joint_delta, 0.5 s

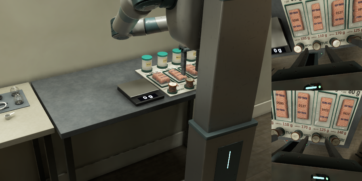R joints 76 68 -120 140 -129 68 -104, 325 -330 89, 1 0 -100, 9 -100 0, 75. L joints 58 -2 -98 117 59 -98 124, 298 -118 103, 0 0 -100, 9 -100 0, 76. Torso joints 891. Base. Camera -921 709 761, 81 -35 -47, -40 -92 -1

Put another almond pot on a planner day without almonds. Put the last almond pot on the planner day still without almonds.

R627536546507676554409500 L597476521544606505566500 B500500500
